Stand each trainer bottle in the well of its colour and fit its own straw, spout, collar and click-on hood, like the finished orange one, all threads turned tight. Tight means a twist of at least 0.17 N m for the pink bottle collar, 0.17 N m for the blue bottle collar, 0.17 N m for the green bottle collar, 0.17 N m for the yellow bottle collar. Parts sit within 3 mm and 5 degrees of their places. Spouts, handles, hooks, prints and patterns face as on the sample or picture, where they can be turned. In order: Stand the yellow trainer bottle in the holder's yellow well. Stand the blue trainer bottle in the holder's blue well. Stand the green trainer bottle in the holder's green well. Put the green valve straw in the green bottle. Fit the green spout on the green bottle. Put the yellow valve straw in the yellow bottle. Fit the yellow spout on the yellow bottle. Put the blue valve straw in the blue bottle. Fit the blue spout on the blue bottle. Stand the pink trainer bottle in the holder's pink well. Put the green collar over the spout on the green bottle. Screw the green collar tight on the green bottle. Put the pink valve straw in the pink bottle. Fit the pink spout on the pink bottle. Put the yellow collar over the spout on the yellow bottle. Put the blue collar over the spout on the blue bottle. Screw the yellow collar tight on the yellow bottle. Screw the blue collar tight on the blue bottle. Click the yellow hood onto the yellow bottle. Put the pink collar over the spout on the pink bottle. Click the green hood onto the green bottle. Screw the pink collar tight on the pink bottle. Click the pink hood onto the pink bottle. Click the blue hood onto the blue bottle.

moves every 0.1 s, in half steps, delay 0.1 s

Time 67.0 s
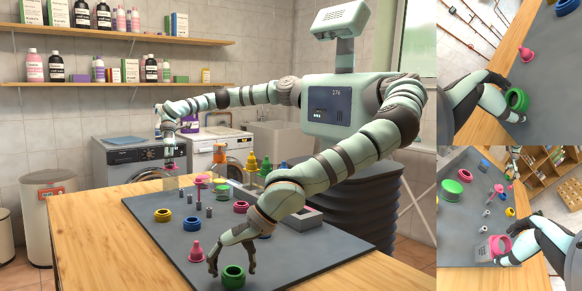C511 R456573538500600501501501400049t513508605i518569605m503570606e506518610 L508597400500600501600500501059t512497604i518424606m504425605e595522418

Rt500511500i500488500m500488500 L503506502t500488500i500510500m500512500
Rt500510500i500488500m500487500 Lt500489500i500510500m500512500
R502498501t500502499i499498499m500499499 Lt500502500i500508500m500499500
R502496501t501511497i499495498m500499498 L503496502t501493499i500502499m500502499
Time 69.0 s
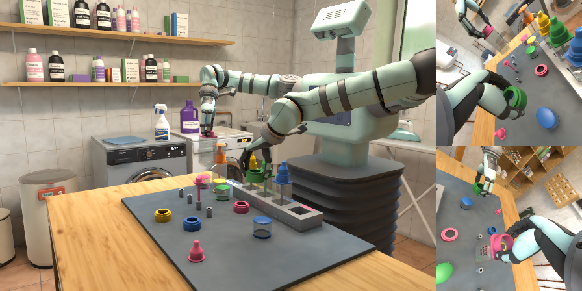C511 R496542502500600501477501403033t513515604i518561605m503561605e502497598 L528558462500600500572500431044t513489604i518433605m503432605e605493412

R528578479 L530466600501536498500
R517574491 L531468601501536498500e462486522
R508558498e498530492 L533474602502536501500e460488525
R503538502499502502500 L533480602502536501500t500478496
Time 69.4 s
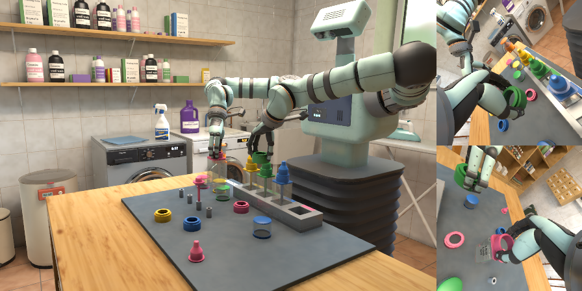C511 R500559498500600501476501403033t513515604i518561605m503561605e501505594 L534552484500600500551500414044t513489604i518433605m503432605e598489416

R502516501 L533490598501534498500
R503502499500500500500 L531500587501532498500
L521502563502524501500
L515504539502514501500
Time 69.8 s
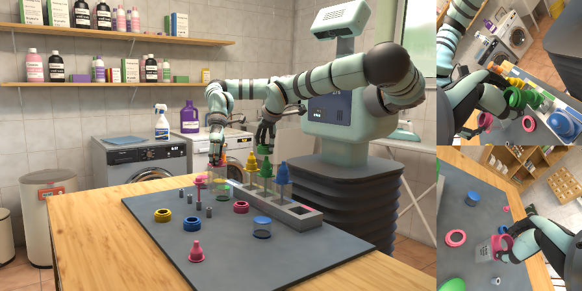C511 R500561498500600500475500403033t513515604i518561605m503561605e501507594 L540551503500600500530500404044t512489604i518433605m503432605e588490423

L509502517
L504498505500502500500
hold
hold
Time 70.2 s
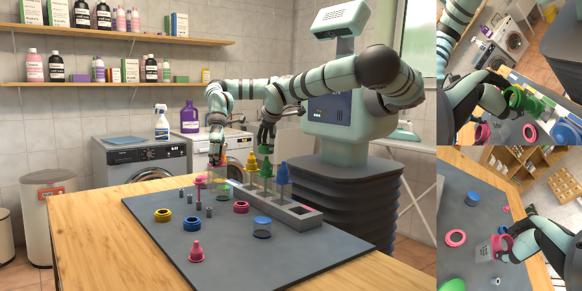C511 R500561498500600500475500403033t513515604i518561605m503561605e501507594 L541552505500600500527500404044t512489604i518433605m503432605e586491424

L504512500
L506530501
L506546501
L504556500e493530500
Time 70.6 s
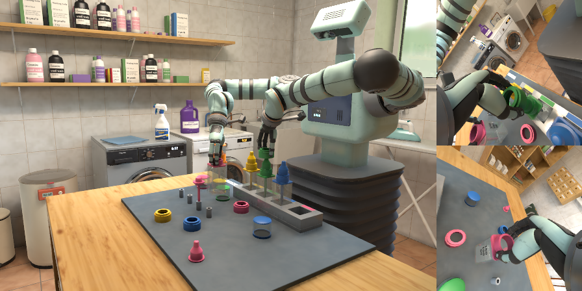C511 R500561498500600500475500403033t513515604i518561605m503561605e501507594 L542558505500600500527500404044t512489604i518433605m503432605e585495424

L503548499
L503534499
L504524500
L503514502499504502500
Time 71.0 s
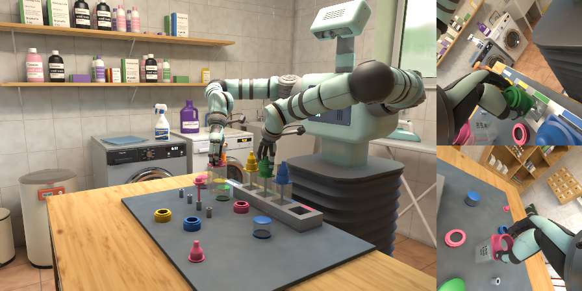C511 R500561498500600500475500403033t513515604i518561605m503561605e501506594 L542567505500600500527500404044t512489604i518433605m503432605e584500425

L502506501499520502500
L501500498500542500500
R502498501 L501500498500564500500
L501502498500580500500
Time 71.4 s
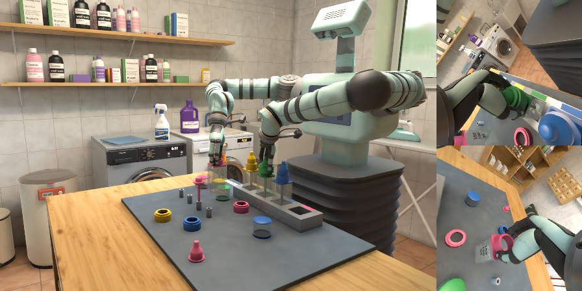C511 R500561498500600500475500403033t513515604i518561605m503561605e501506594 L542568505500600500497500400044t512489604i518433605m503432605e582506426

L501502498501588498500
L500500500501586498500
L500500500500570500500
L500500500500548500500t500484498i500510499m500507499
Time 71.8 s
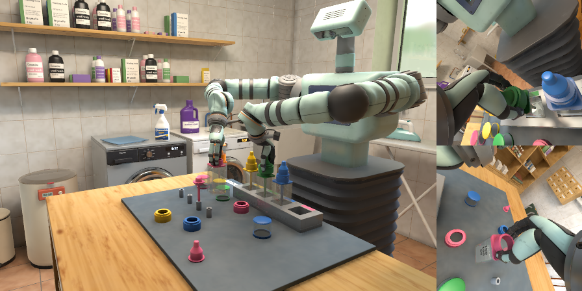C511 R500561498500600501475500403033t513515604i518561605m503561605e501507594 L541568504500600501440501420044t513489604i518433605m503432605e574511436

L503498499500528500500t500494500i500503500m500502500
L503498499499514502500t500501500i500499500m500499500
Lt500501500i500499500m500499500
L503498499500502500500t499501500i500498500m500498500
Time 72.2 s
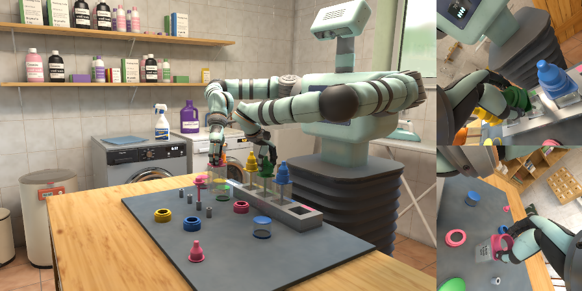C511 R500561498500600500475500403033t513515604i518561605m503561605e501506594 L541568504500600500430500428047t513491605i518431605m503431605e572511438

Lt499502500i500498500m500498500
Lt499506500i500494500m500494500
L502496501t500506500i500494500m500494500
Lm500496500
Rt500520495i500486496m500493498 L503496499500496500500t500502500
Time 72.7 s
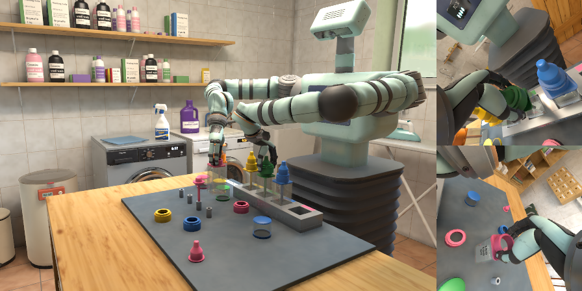C511 R500561498500600500475500403033t513515604i518561605m503561605e501506594 L541568505500600500430500429058t512496605i518425605m503425605e572511439

L503496499500478500500
L504498500500454500500e521494468
L504498498500430500500t500499500
L503496499500412500500
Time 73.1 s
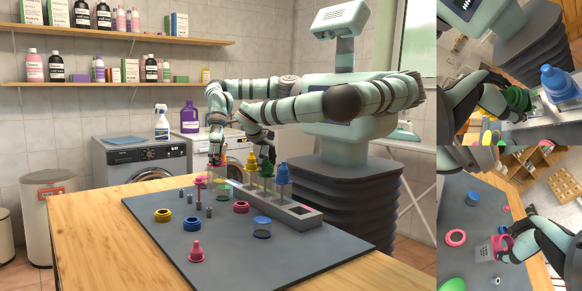C511 R500561499500600500475500403033t511515604i519560605m503561605e501507594 L541568505500600500450500413060t512498605i518424605m503424605e576510432

L504496500500404500500
L504498500501406503500
Rt503520496 L502498501501412503500e522434483
L501496503502420501500
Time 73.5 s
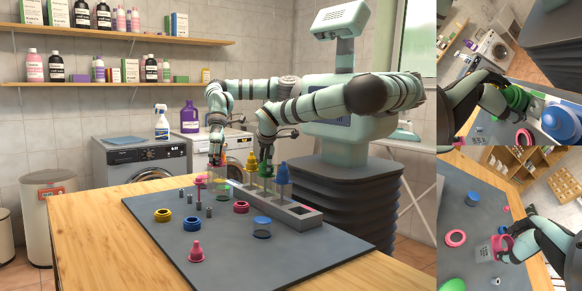C511 R500561498500600501475500403033t511515604i519560605m503561605e501507594 L541568504500600499519499402060t512497605i518424605m503424605e583499425

L504498505501422498500e507482495
L504498505501420498500
L498496499501414503500
Rt503521495 L498496499501408503500
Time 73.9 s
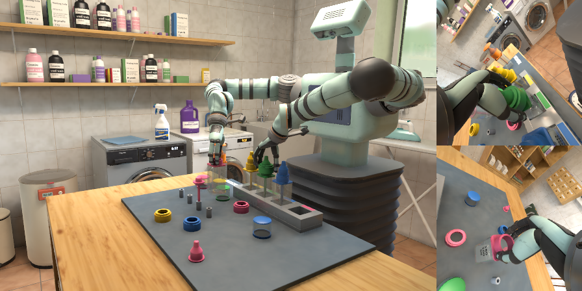C511 R500561499500600500475500403033t511515604i519560605m503561605e501506594 L542568505501600499572499431060t512497605i518424605m503424605e584501424

L499496502501404503500
L498496503499402502500
L498496503499410502500t500498500i500503500m500502500
L499498502499430502500t500496500e453480561
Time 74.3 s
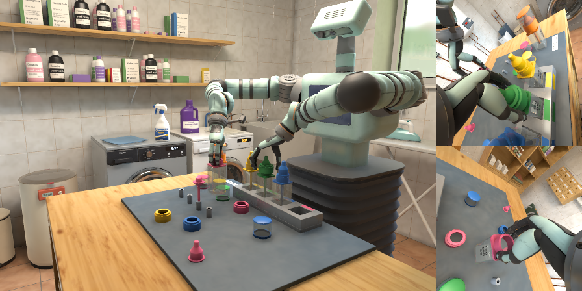C511 R500561498500600501475500403033t512515604i519560605m503561605e501506594 L541568505500600501600500497060t512497605i518424605m503425605e575504434

L500498500497452501500t501500500i500501500m500501500
L503498499498474499500t500496500i500504500m500505500
Lt500491500i500510500m500510500
Lt500489500i500512500m500512500
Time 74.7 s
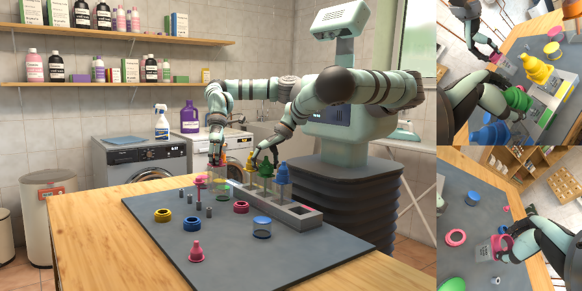C511 R500561499500600500475500403033t512515604i519560605m503561605e501507594 L540568505500600500596500527053t513494605i518428605m503428605e570500441

Rt504521495i498487497 L504496498500506500500t500496500i500505500m500505500
L503496499500526500500t500494499m501501499
L503498499500548500500t501486499i499506499m501503499
L505500499500570500500t501478496i499512498m501506498
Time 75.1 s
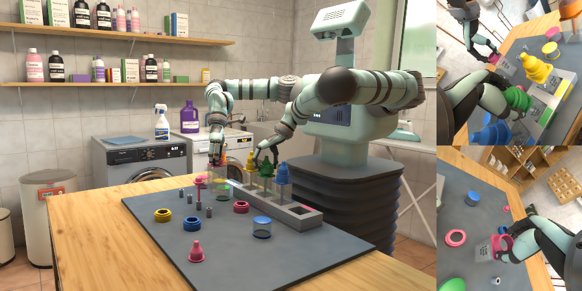C511 R500561499500600500475500403033t514515604i518561605m503561605e501507594 L540568505500600500599500513046t513492605i518433606m503432606e574503436

L505498499500588500500t500479497
L505498499500594500500t500478496i500514497m500509498
L504498498500594500500
Rt500521495m501494499 L504498498501592498500
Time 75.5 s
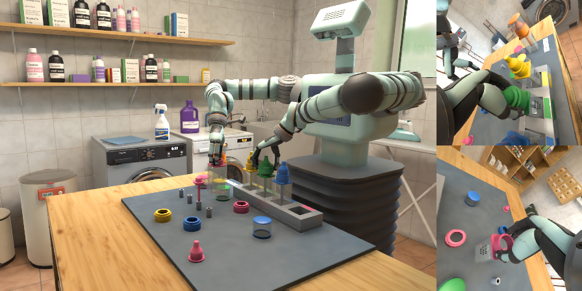C511 R500561498500600500475500403033t514515604i518561605m503561605e501507594 L541568505501600499587499450044t514490605i518433605m503432605e584503425

L503498499501590498500
L500498500502584501500e498482503
L499498497502580501500e498534499
L502498497501586498500
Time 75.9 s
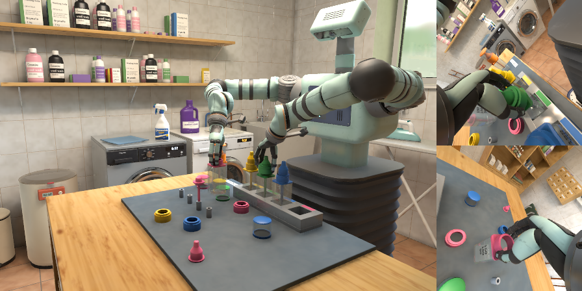C511 R500561499500600500475500403033t513515604i518561605m503561606e501506594 L541568505499600499537499407044t514490605i518433605m503433605e584501424

L503498499501590498500
L502498501502576501500
L502498501500556500500t499482497i499512499m501507499
L503496502500534500500t499492500i500505500m500503500
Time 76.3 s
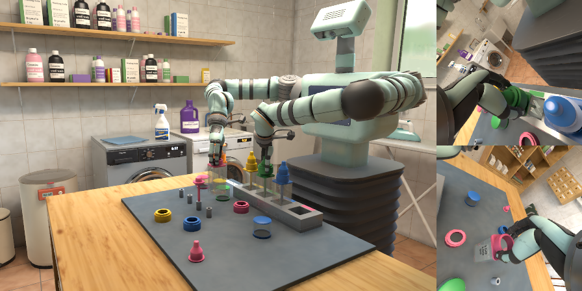C511 R500561498500600501475500403033t513515604i518561605m503561606e501507594 L541568504500600501478501402044t514490605i518433605m503433605e579510429

L504496500500516500500t500501500i500499500m500499500
L503498499t500501500
Lt500501500i500498500m500498500
Lt500502500i500498500m500498500
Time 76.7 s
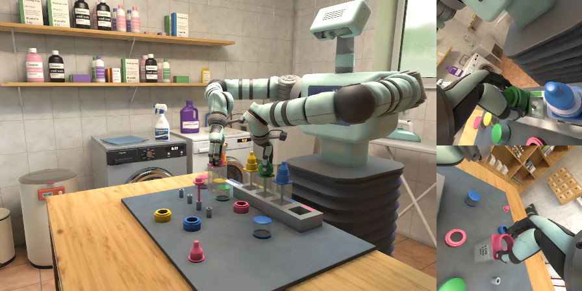C511 R500561498500600500475500403033t513515604i518561605m503561606e501507594 L541568505500600501467501406048t514492605i519431605m503431605e578511430

Lt500504500i500496500m500495500
Lt499506500i500494500m500494500
Lt499504500i499495500
Lm501497500
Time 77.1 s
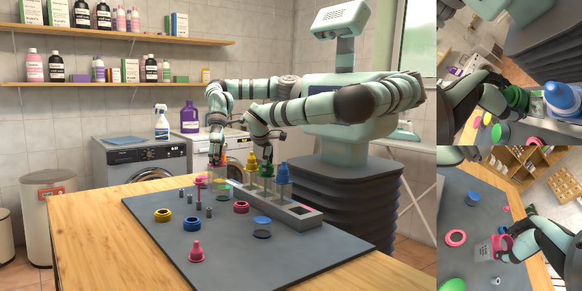C511 R500561498500600500475500403033t513515604i518561605m503561606e501507594 L541568505500600501467501406057t514496605i519426605m503426605e578511430

L503496499500484500500m501499500
L503496499500460500500
L504498500499436502500
L504498500499416502500e524452475
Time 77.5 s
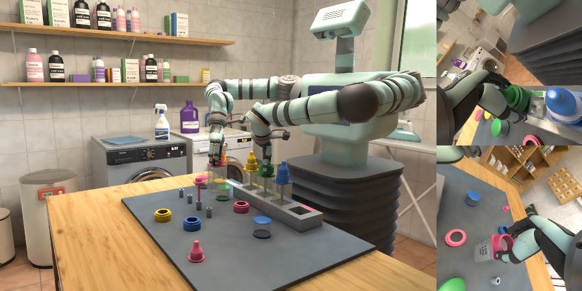C511 R500561498500600500475500403033t513515604i518561605m503561606e501507594 L541568505500600500488500401060t513498605i518425605m504424605e582508426

L503498499500412500500
L503496502500416500500e508442498
L504496505500418500500e508498493
L502498504502416501500
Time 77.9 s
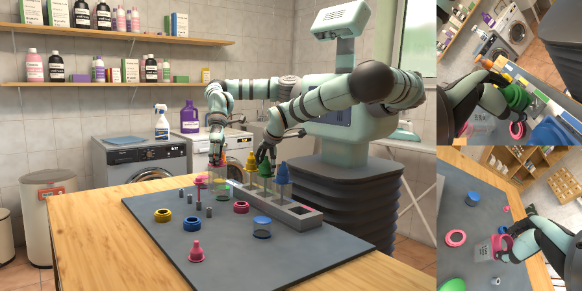C511 R500561498500600500475500403033t513515604i518561605m503561606e501506594 L541568505501600499551499414060t513498605i518425605m504424605e584499424

L498498499502410501500
L497494501501406503500
L499496502501404503500
L499496502499404502500
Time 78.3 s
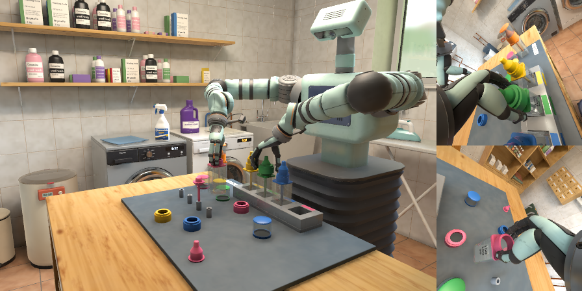C511 R500561498500600501475501403033t513515604i518561605m503561606e501507594 L541568505501600500594500466060t513498605i518425605m504424605e580506428

L499496502499416502500t500499500i500501500
L499498502497436501500t500495500i500504500m500502500
L500498500497458501500t500499500i500502500
L503498499498480499500t500495500i500507500m500507500
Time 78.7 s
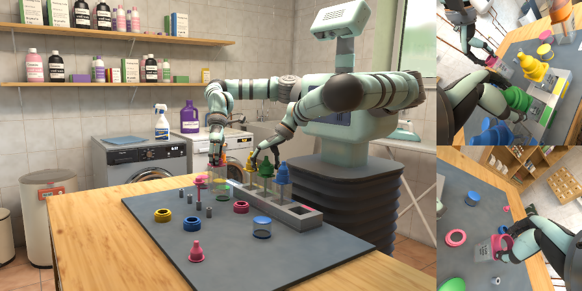C511 R500561499500600500475500403033t513515604i518561605m503561606e501507594 L540568505500600500598500522057t513495605i518427605m504425605e571504439

L504498498500494500500t499490500i500511500m500512500
L504496498500498500500t499489500i500512500m500512500
L503496499500510500500t500502500i501500500m500505500
L503498502500530500500t500494499i500503499m500501499
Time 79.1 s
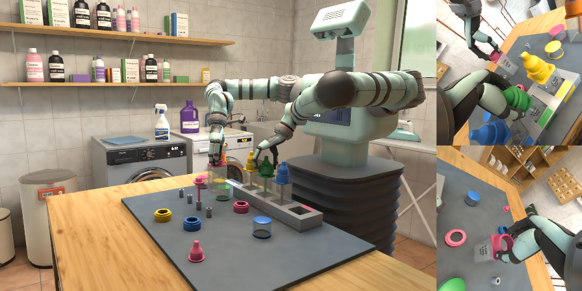C511 R500561498500600500475500403033t513515604i518561605m503561606e501507594 L540568505500600500596500526046t513492605i518434606m504434606e571504439

L504498500500554500500t501485499i500507499m500502499
L505498499500576500500t500477496i499513498m500505498
L506498497500588500500t500479497m500506498e554506439
L504498498500594500500t500478496i499515497m500509498
